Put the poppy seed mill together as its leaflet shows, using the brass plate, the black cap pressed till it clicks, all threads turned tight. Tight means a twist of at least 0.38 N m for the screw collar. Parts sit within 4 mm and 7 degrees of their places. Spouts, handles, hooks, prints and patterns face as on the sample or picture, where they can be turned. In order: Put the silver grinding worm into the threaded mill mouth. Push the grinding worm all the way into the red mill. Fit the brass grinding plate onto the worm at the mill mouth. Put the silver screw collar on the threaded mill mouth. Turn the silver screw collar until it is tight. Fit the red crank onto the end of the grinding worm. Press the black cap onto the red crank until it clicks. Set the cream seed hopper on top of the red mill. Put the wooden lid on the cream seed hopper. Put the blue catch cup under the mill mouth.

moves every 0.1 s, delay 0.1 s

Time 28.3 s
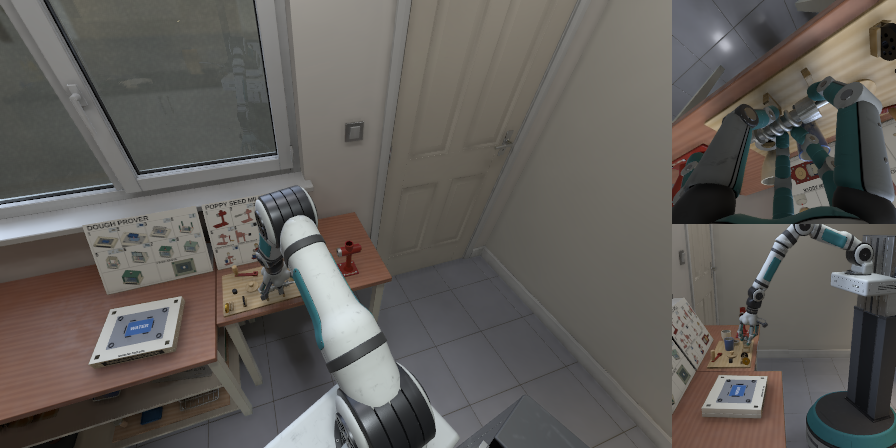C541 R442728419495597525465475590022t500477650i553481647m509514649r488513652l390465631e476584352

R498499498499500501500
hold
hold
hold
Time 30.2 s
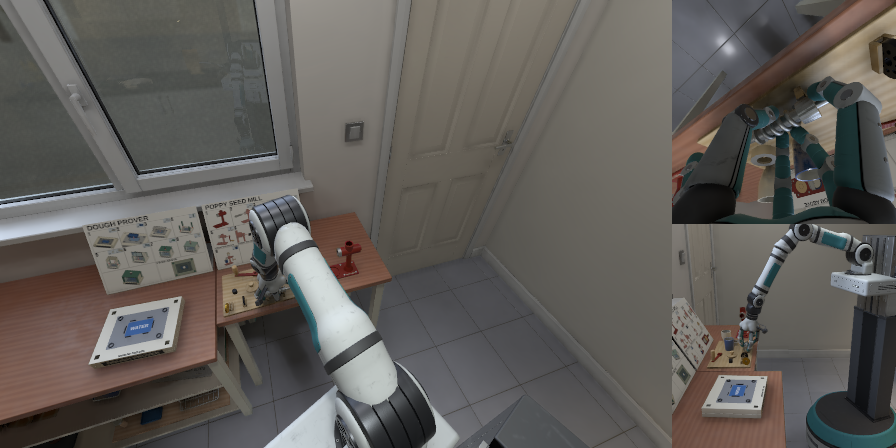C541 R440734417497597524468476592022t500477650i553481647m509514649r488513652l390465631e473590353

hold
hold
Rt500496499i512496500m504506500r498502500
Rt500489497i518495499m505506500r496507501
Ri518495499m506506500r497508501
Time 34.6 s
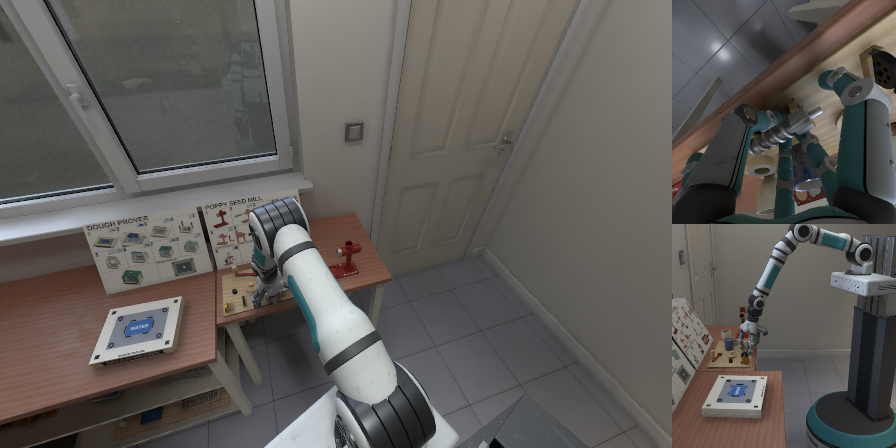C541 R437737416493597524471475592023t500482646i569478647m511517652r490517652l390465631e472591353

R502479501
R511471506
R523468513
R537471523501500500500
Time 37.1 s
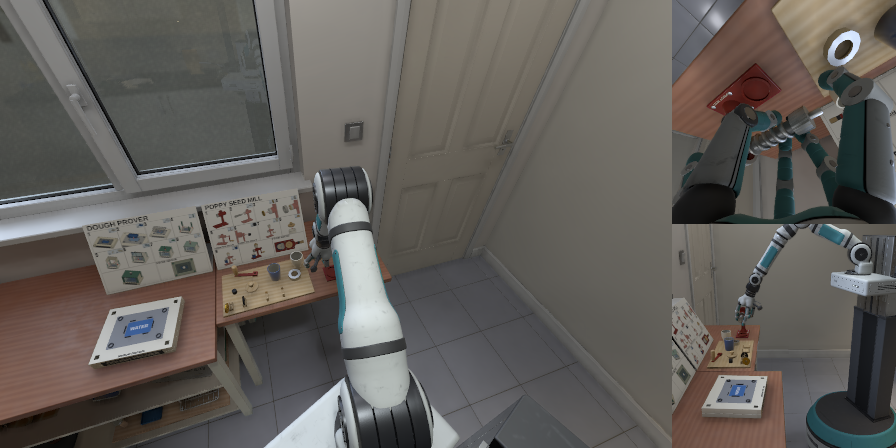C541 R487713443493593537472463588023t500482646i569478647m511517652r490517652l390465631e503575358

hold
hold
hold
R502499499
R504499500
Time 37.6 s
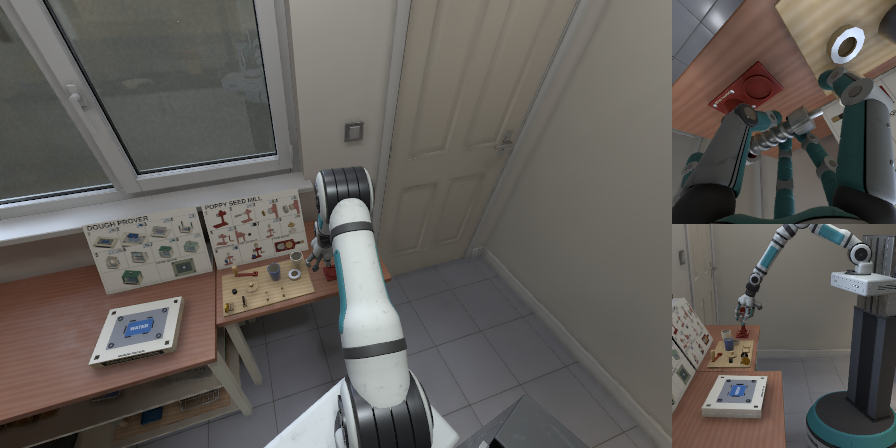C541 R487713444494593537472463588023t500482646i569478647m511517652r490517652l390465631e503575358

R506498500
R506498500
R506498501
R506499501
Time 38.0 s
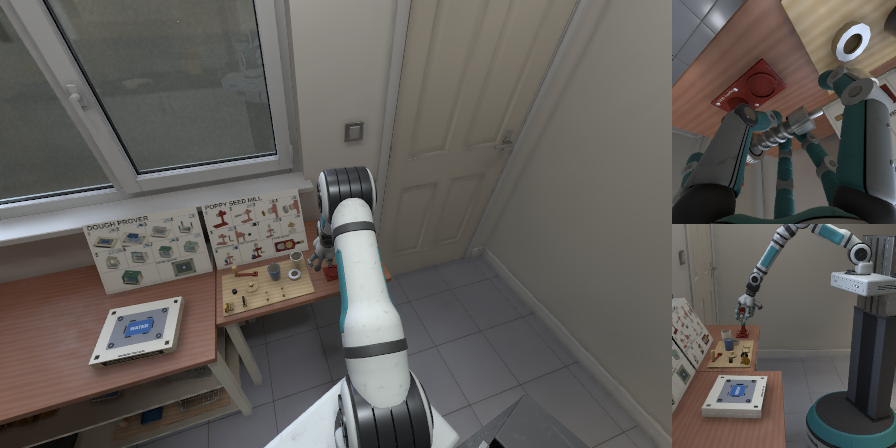C541 R490713444494593537472463589023t500482646i569478647m511517652r490517652l390465631e504575358

R506499501
R506499500501501499500
R506498500
R505499500500500498500
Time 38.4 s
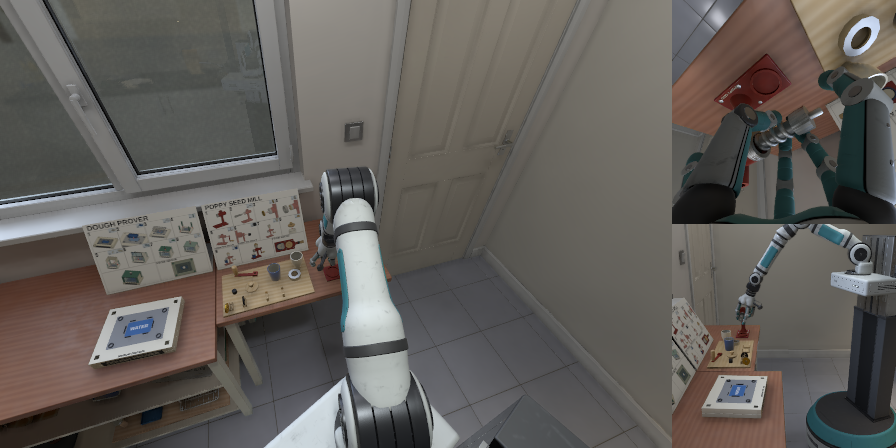C541 R492714445495592538472462588023t500482646i569478647m511517652r490517652l390465631e505576358

R506499501501500497500
R505500501501500497500
R505500500501500497500
R505500500501500495500
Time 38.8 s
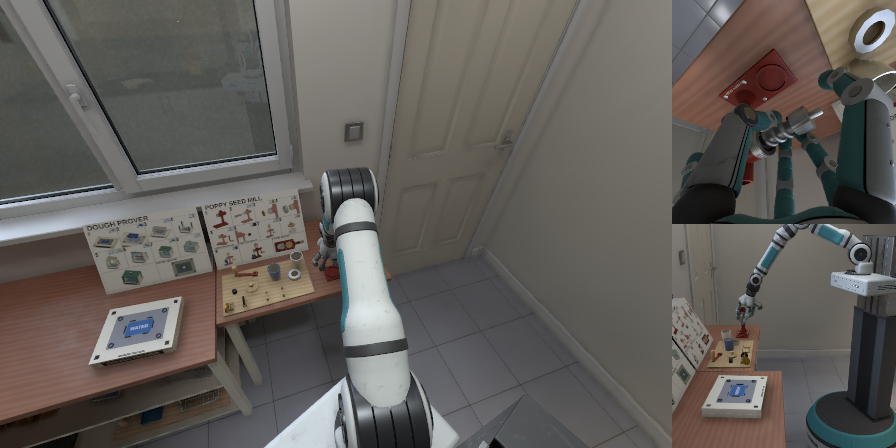C541 R495714446499592539471463588023t500482646i569478647m511517652r490517652l390465631e505576359

R504500500502500495500
R502499500501500497500
hold
hold
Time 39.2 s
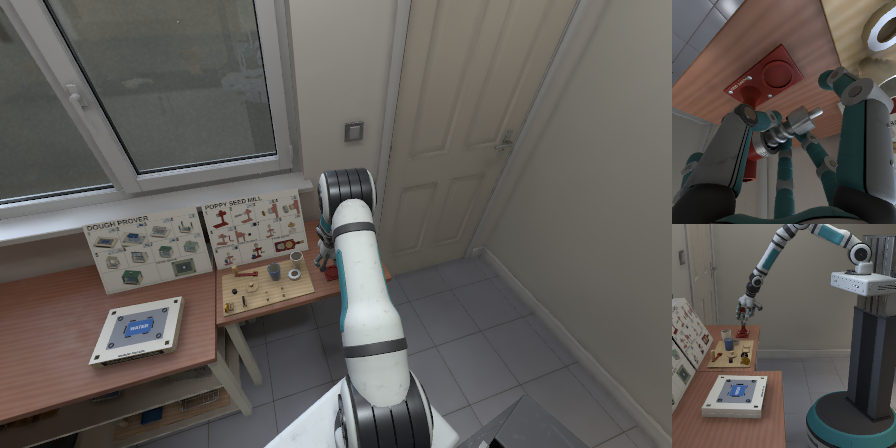C541 R496714446503592540469463588023t500482646i569478647m511517652r490517652l390465631e504577359

R500499499t500500501i494502499
Rt500499502i482506501
Ri482506501
Rt500504500i483505500
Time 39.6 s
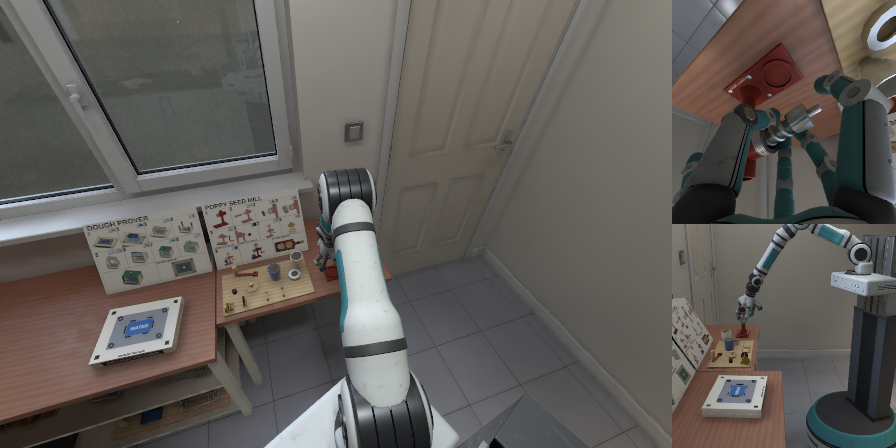C541 R496714447503592540469463587021t500478649i556482648m511513650r491514651l390465631e504577359

Rt500508497i489504499
Rt500512495m496494497r502492497
Rt500514492i492503499
hold
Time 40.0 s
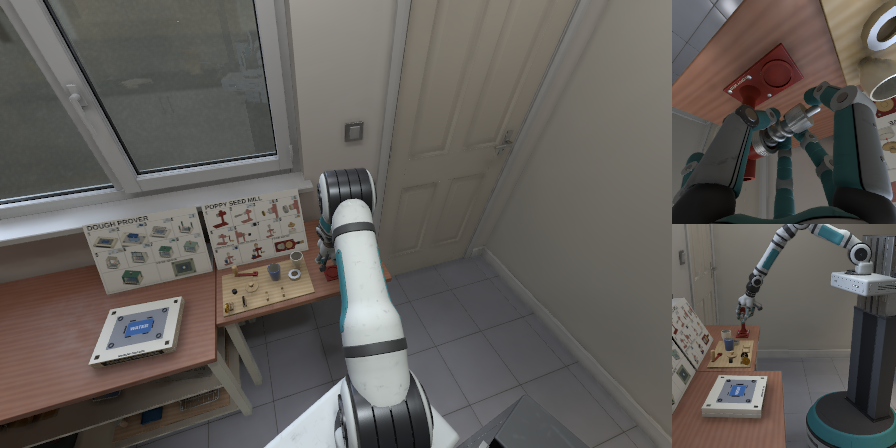C541 R496714446503592540469463588020t500479649i547485647m511513650r491515651l390465631e504577359

Rt500502498i498501500
Rt500502497
Rt500504497i503499500
Rt500507496i504499500
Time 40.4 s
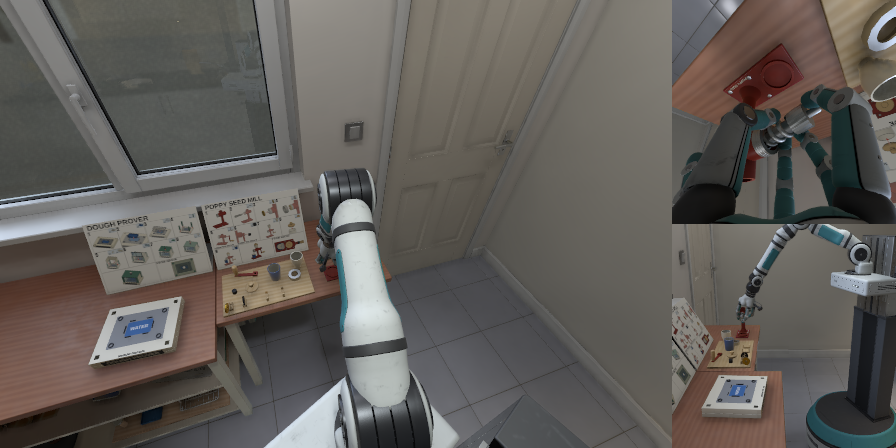C541 R496714446503592540469463588021t500479647i543485647m511513651r491515651l390465631e504577359

Rt500496498i505500500m505507501r495507501
Rt500490496m505507500
Rt500489496i500501500m504507500r495506500
Rt500485499i498500500m504507500r494506500
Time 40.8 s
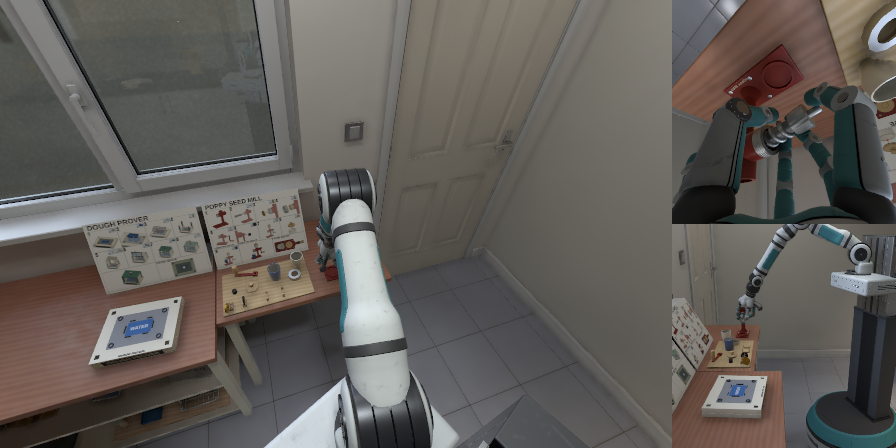C541 R496714446503592540469463588032t500474644i548485647m514518651r488519652l390465631e504577359

Rt500479502i497500500m505508500r493505499
Rt500484504m507509501r492505500
Rt500491503m508510501r492504499
Rm508511501r491506500
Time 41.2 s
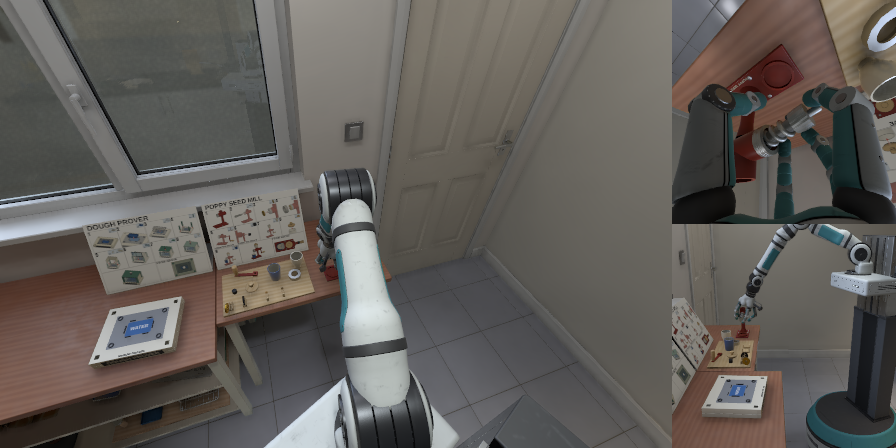C541 R496714446503592540469463588060t500452646i545485647m521528651r482525651l390465631e504577359

Rm508511501r491509501
Rm508511500r491514502
Rm506508499r494512500
Rm504506498r497508498
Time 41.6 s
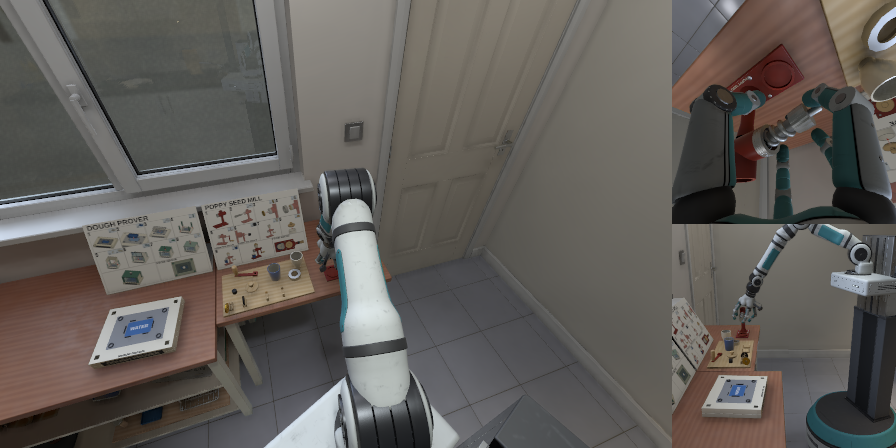C541 R496714446503592540469463588078t500452647i545485647m529539652r472535652l390465631e504577359

Rm504506497r496507497
Rm504506497r496506497
R502498500m502503497r496506498
R504497502499500501500
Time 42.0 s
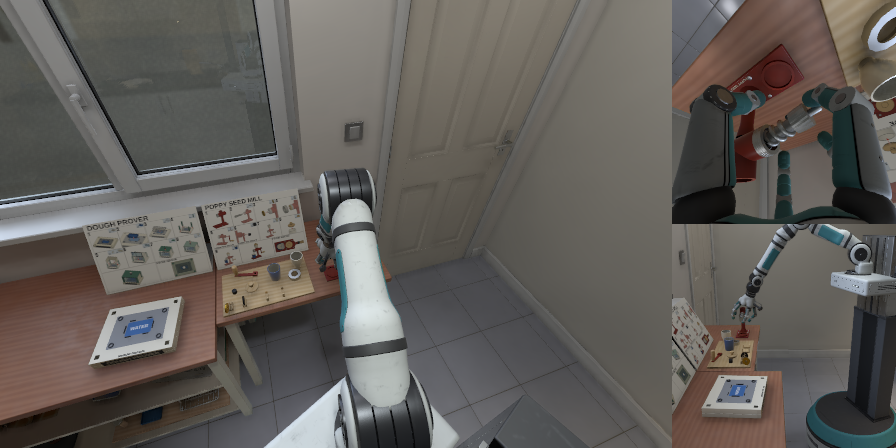C541 R496714446503592540469463588090t500452647i545485647m534546648r468544648l390465631e504577359

R505496503499500502500r499502499
R505496502499500502500i499501500
R505496502499500502500i498501500
R505497502499499502500i498502500
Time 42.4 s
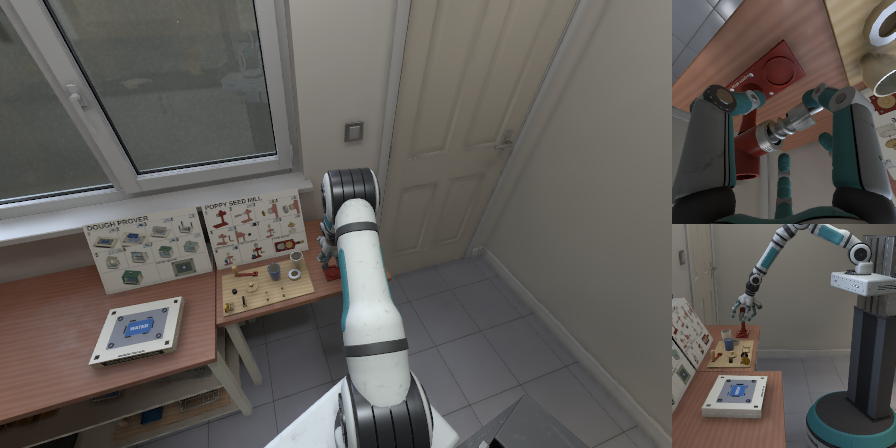C541 R498713448500592538470464588091t500453647i545485647m533546647r467546647l390465631e507577359

R506498501499499502500i497502499
R506498501499500502500i497502499
R506498501499500501500i497501499
R505498501499500501500i498500500
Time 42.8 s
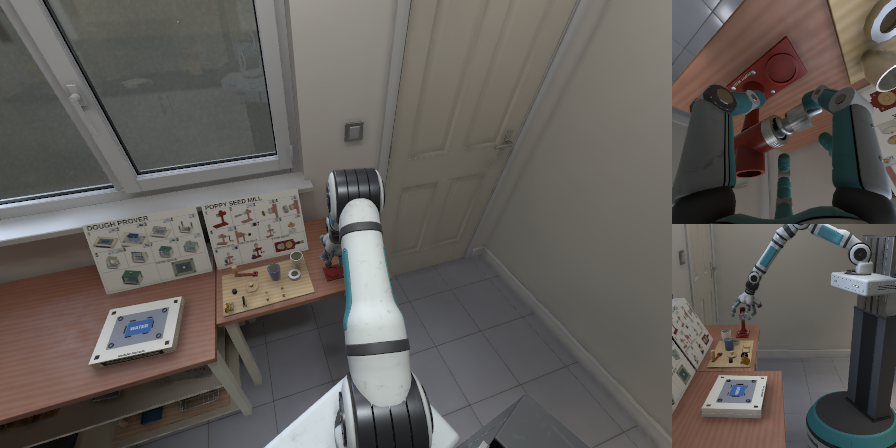C541 R500713448498593537470464589091t500453647i544487646m533546647r467546647l390465631e508577359

R505498501i499499500
R506498501499500501500i501498501
R506499500i502498501
R506499501500500501500i503499501
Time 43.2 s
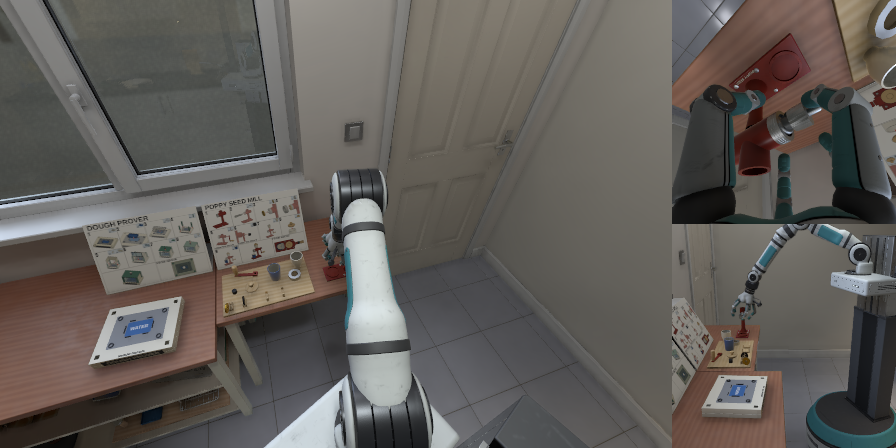C541 R502712449497594535471466589091t500452647i544485647m533546647r467546647l390465631e510577360

R506498501i502500500
R506498500500500501500i500502499
R506498500i495503498
R507498501499499501500i490504497
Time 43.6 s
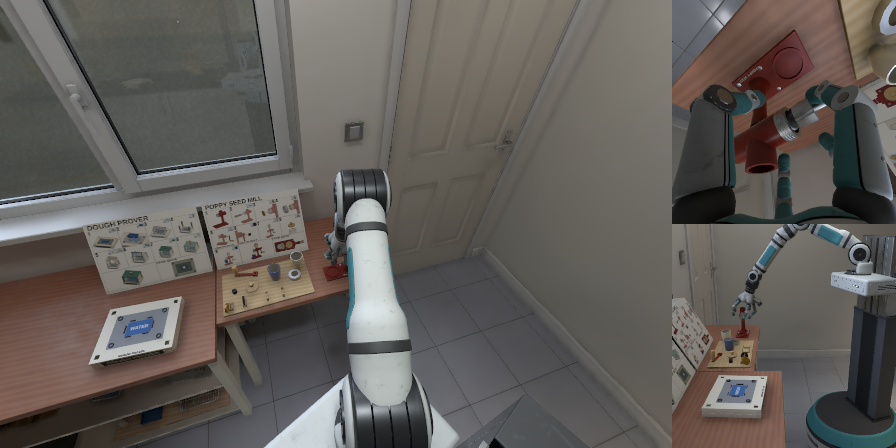C541 R505712450495594535471465589091t500453647i551485647m533546647r467546647l390465631e512577360

R507498501i485504497
R507498501500500501500i483504497
R506498501i487503498
R505498501500500501500i493501500
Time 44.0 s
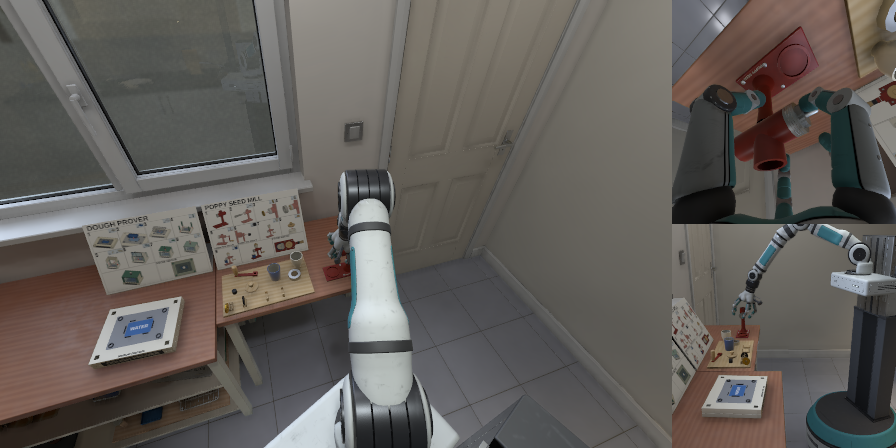C541 R507712450494594534471466589091t500452647i535487645m533546647r467546647l390465631e514578360

R505498501499500501500i504500503
R506498501i512499503
R506499500i519499502
Ri517500501
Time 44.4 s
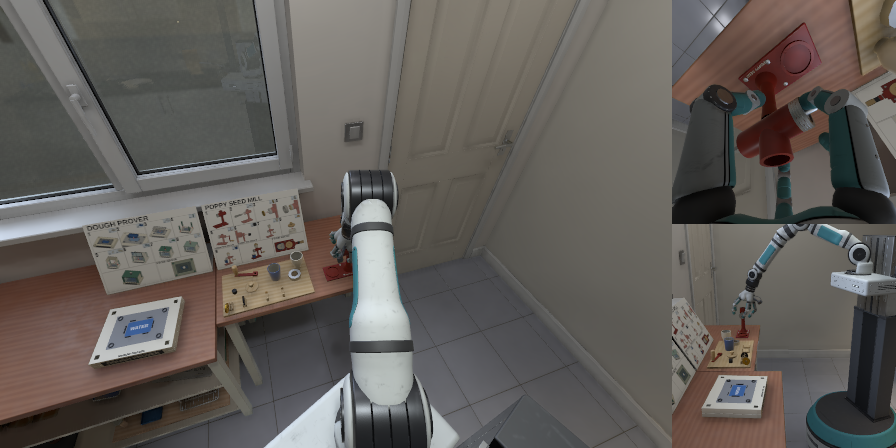C541 R509712451493594533471466590091t500452647i542486648m533546647r467546647l390465631e515578361

R501499499i514500499
Ri499500499
Ri491500499
Ri489500499
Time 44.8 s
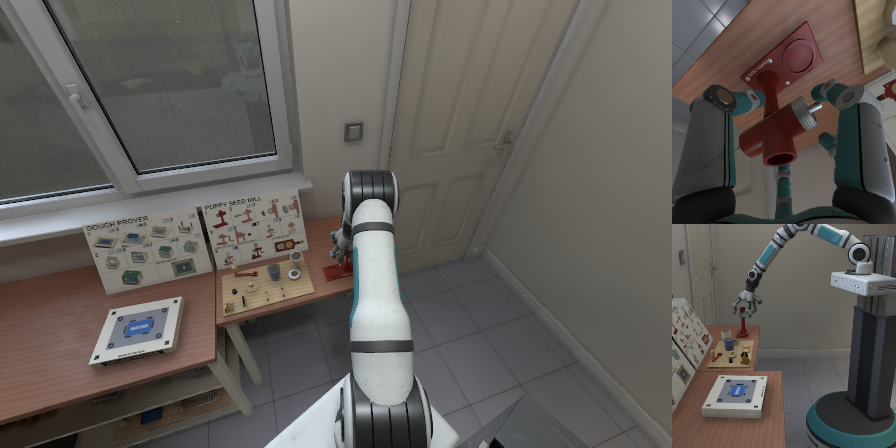C541 R510712451493594533471466590091t500453647i555485647m533546647r467546647l390465631e515578361

Ri488501499
Ri494501500
R500499498i498500500
Ri499500500
Ri499500499
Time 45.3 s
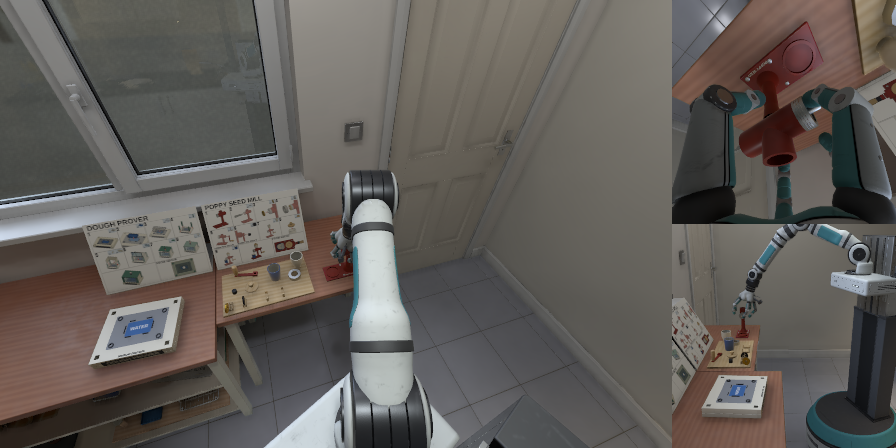C541 R510712451493594533471466590091t500452647i545486647m533546647r467546647l390465631e515578360

R500499499
Ri498500499
R496497496
R490494491
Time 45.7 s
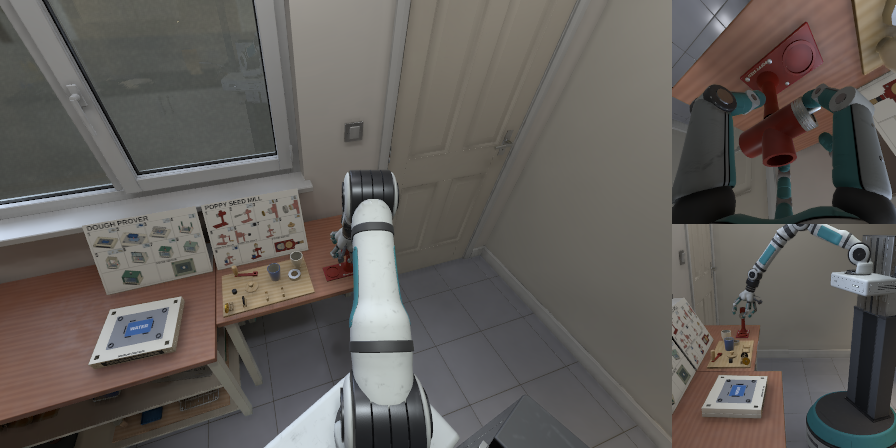C541 R510712451493594533471466590091t500452647i545486646m533546647r467546647l390465631e515578360

R481487487i499500500
R474479484500499500500t500501500i501500501
R464476481500494498500
R455478478500488496500
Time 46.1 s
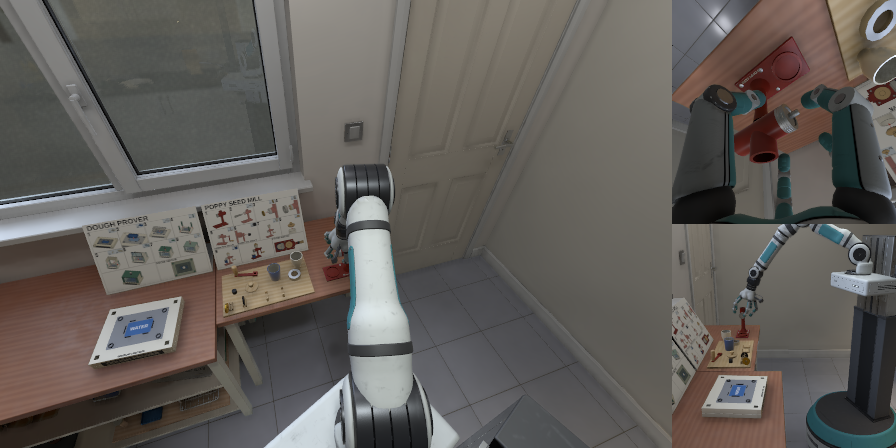C541 R502707446493594533470466589091t500453647i543486646m533546647r467546647l390465631e511572357

R448482476500483495500r500500499
R445486475499481494500
R443492475499480494500
R443498474500479494500
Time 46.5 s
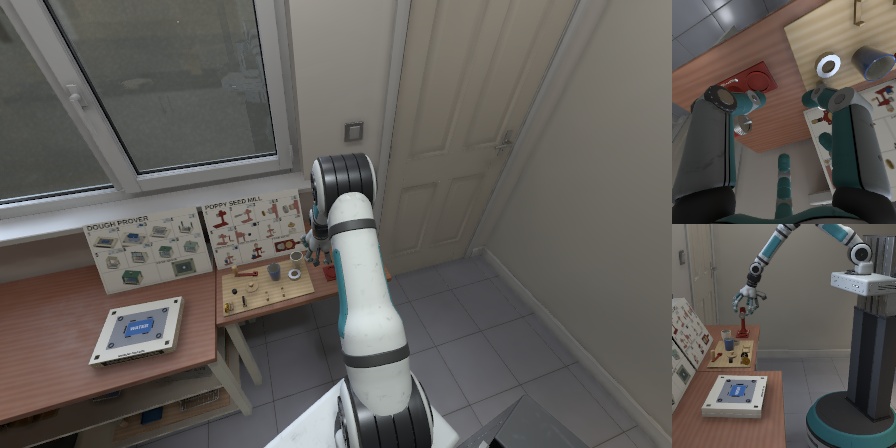C541 R481699437493595532449469580090t500453647i544485647m533546647r467546647l390465631e501564350

R444505474500479494500
R444509475500479494500
R444513476500480494500
R444514476500480494500
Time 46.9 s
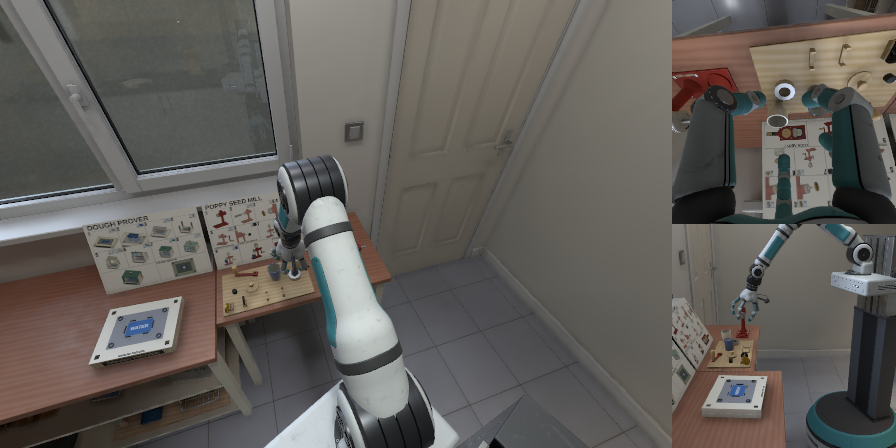C541 R453702425493595529421477557090t500453647i544485647m533546647r467546646l390465631e485566345

R445514475499480493500
R445514475499480494500
R445514475500480494500
R445513475500480494500
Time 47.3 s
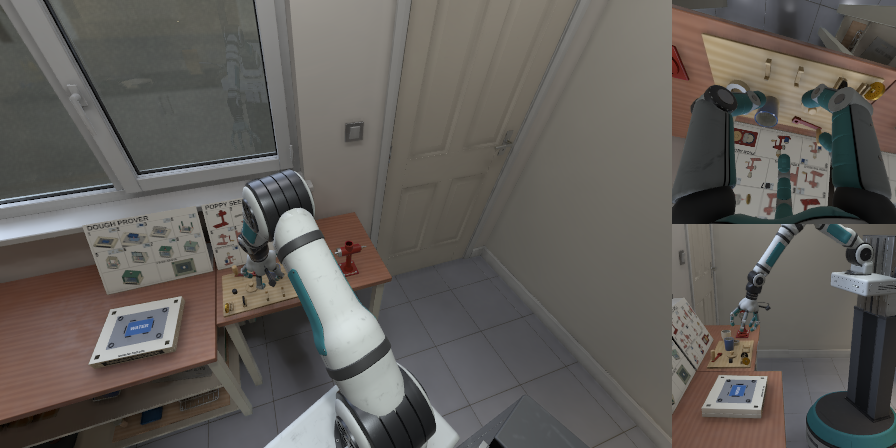C541 R432707415494596526407485534090t500453647i544485647m533546647r467546646l390465631e474571343

R446513475500480494500
R448513477500480495500
R454512479500483495500
R461510482500486496500
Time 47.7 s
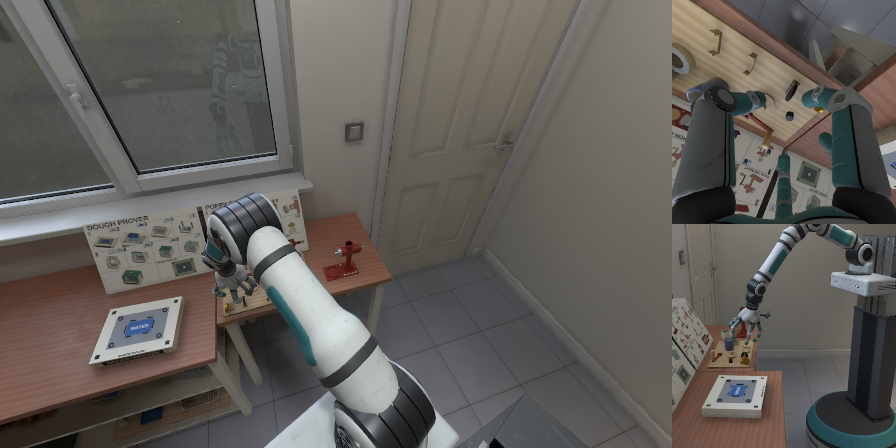C541 R405714404496597525400496501090t500453647i544485647m533546647r467546646l390465631e458583337

R472507487500489498500
R482504492500492499500
R490501495500496499500
hold
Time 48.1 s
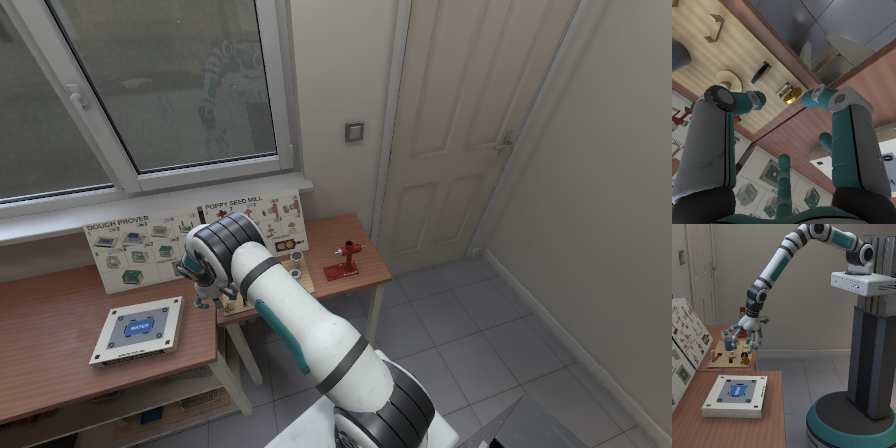C541 R394718399497597524401500486090t500453647i544485647m533546647r467546646l390465631e454588335

hold
hold
hold
hold
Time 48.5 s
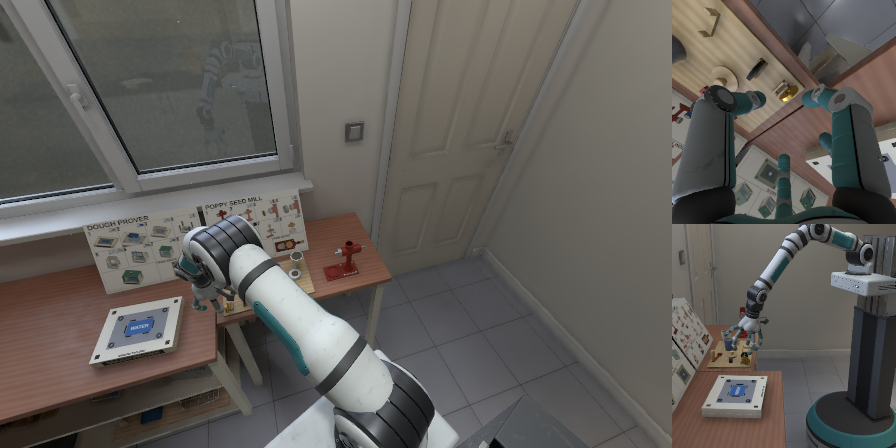C541 R393718398497597524401500486090t500453647i544485647m533546647r467546646l390465631e453588335

hold
R502499501
hold
R502499501
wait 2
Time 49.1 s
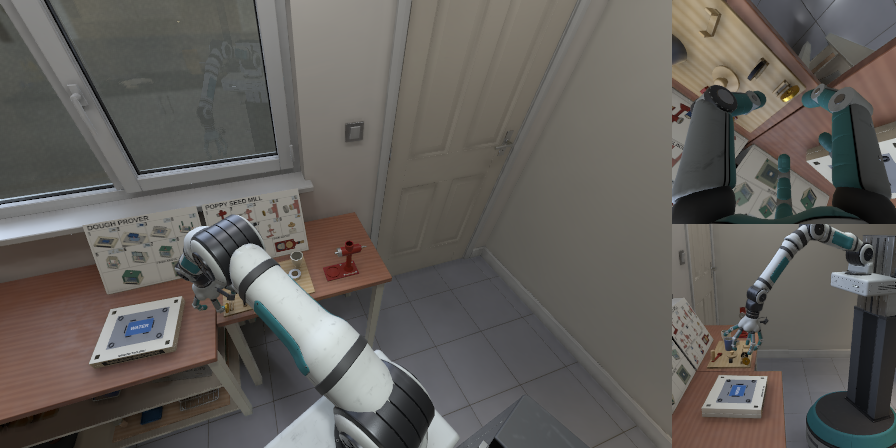C541 R393718399497597524401500486090t500453647i544485647m533546647r467546646l390465631e454588335

Rt500502500i488504500m501502499r498502500l509503507
Rl513504510
Rl517505511
Rl517505510
Rl518506509
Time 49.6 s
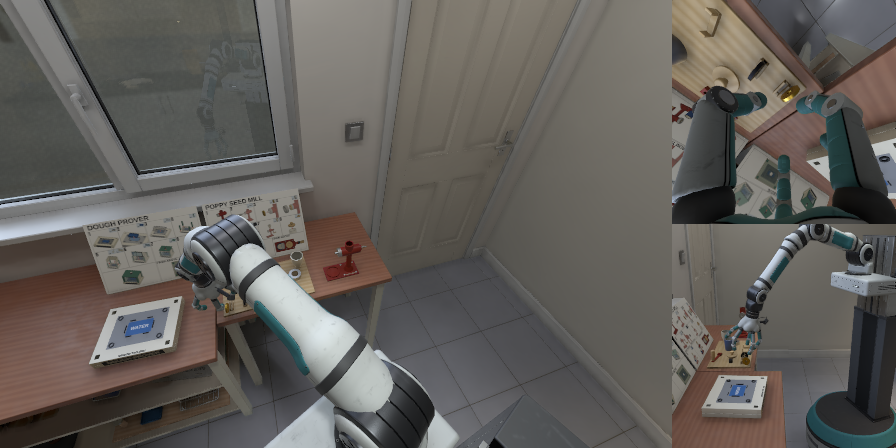C541 R393718399497597524401500486092t500455647i534489647m534547646r465548646l404469640e454588335

Rl518506507
Rl518506506
Rl519506505
Rl519506503
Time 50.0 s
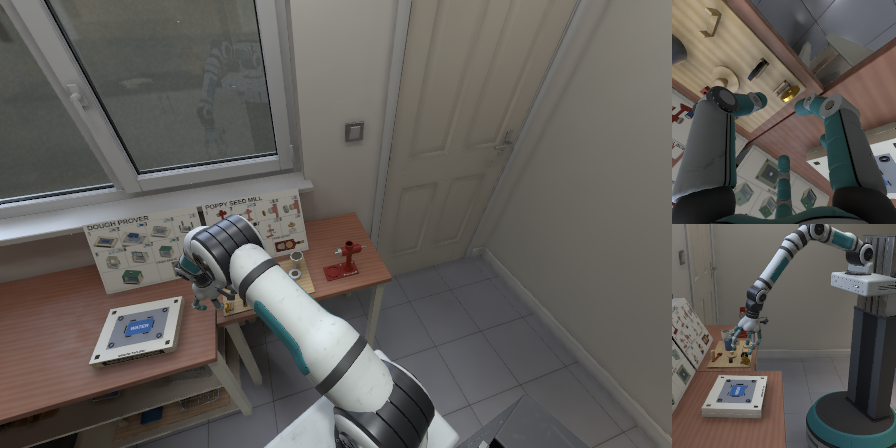C541 R393718399497597524401500486092t500455647i533489647m534547646r465548646l422475648e454588335

Rl519506502
Rl519506501
Rl519506500
Rl501500498
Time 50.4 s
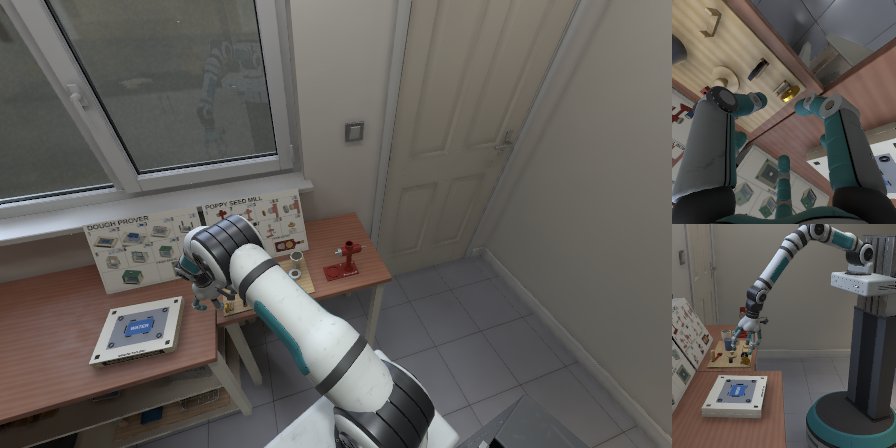C541 R393718399497597524401500486092t500455647i533489647m534547646r465548646l447483652e454588335

Rl513504498
Rl511504497
Rl514505497
Rl510503497
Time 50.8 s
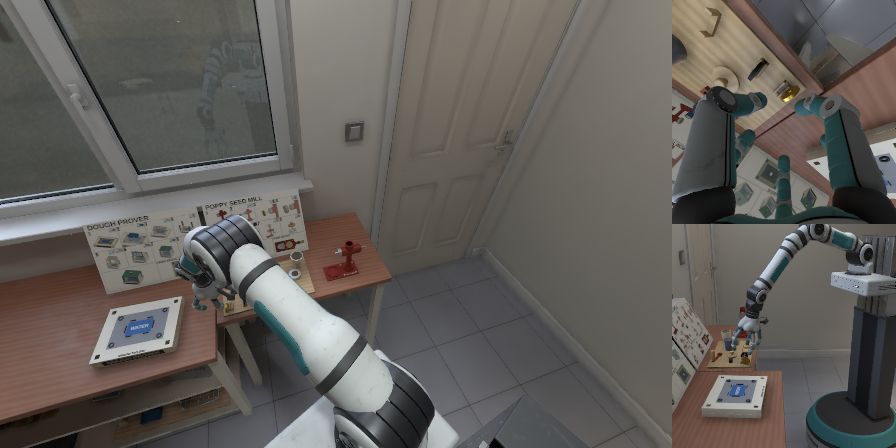C541 R393718399497597524401500486092t500455647i533489647m534547646r465548646l460487649e454588335

hold
hold
hold
hold
hold
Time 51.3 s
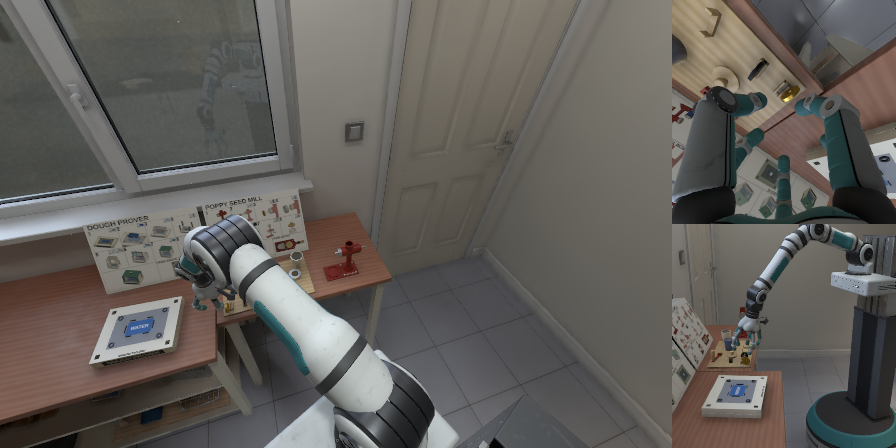C541 R393718399497597524401500486092t500455647i533489647m534547646r465548646l467489647e454588335

R502506499
R502515499
R503525499499500500500
R502530500
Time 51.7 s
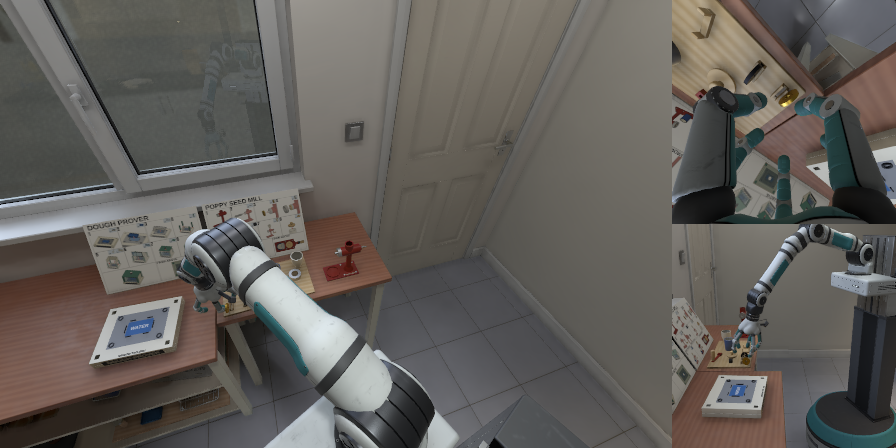C541 R394724399497597524401500486092t500455647i533489647m534547646r465548646l467489647e452592337

R502528500
R501522499
R501516499
R501511500
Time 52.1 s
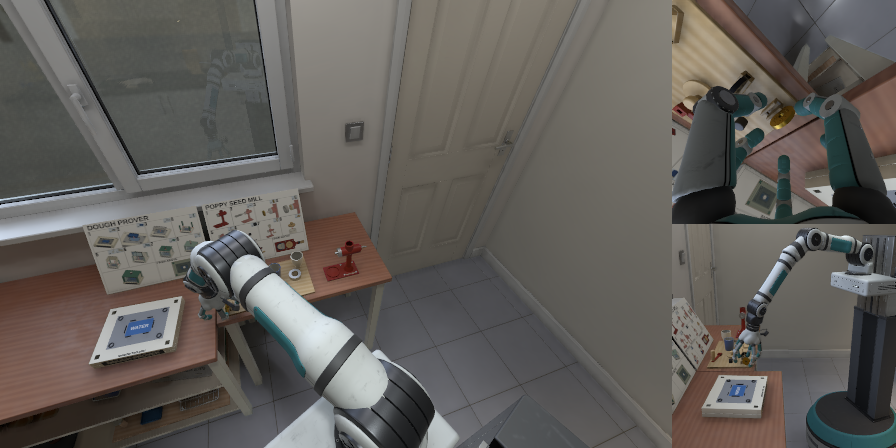C541 R394734398497597523401500486092t500455647i533489647m534547646r465548646l467489647e451599338

R502505500
hold
hold
hold
Ri491503500l510503500
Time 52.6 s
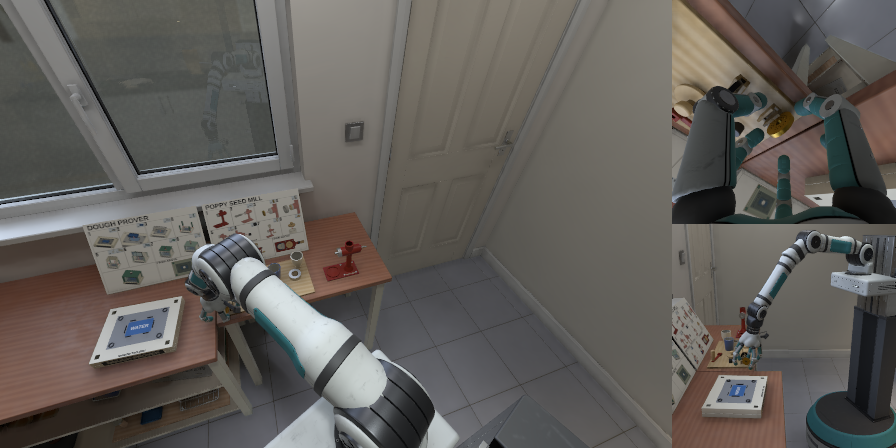C541 R394736399497597523401500486092t500455647i533489647m534547646r465548646l467489647e451602338

Rl509503500
Ri491503500l509503500
Ri494502499l506502499
Ri493502499l507503499
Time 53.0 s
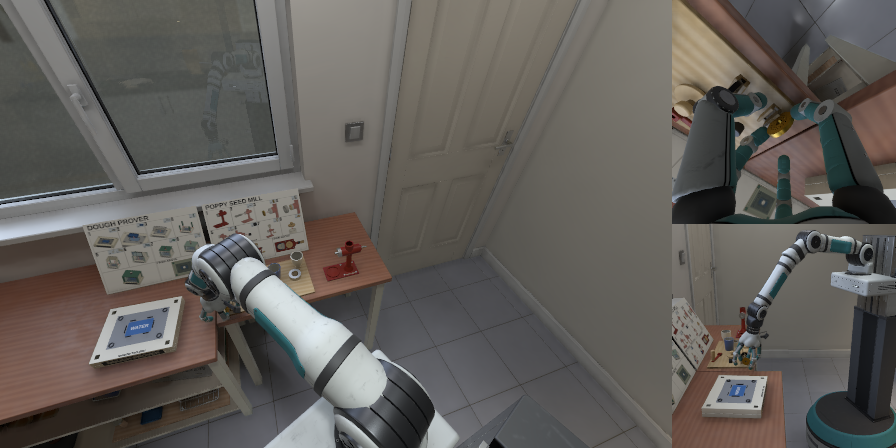C541 R394736399497597523401500486092t500455647i525492647m534547646r465548646l475492648e451602338

Ri490503497l510503497
Ri488503497l513504496
Ri486503495l515503494
Ri484501494l517502493
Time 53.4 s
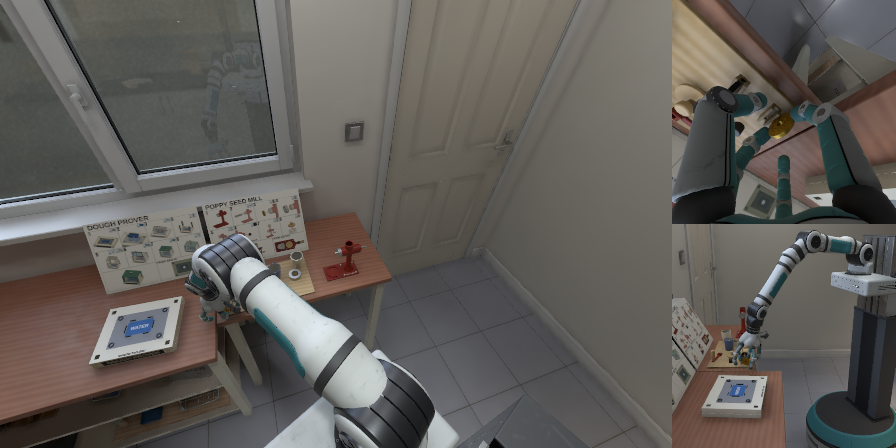C541 R394736399497597524401500486092t500455647i524494648m534547646r465548646l476494648e451602338

Ri483500492l518499492
hold
hold
R501491500
